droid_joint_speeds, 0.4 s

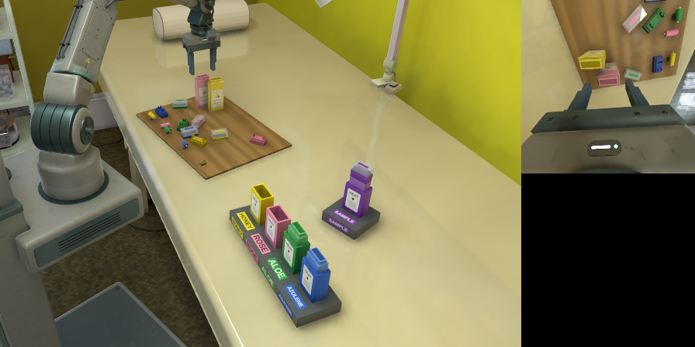R joints -36 45 -29 75 23 64 109, 640 198 145, 1 0 -100, -97 25 -1, 63. Torso joints 514. Base. Camera -377 -1025 886, 59 55 -59, 70 -71 4

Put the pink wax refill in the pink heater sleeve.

[0.01, 0.04, 0.02, 0.05, 0.02, -0.09, -0.02, 0.43, 0.000, 0.000, 0.000, 0.000]
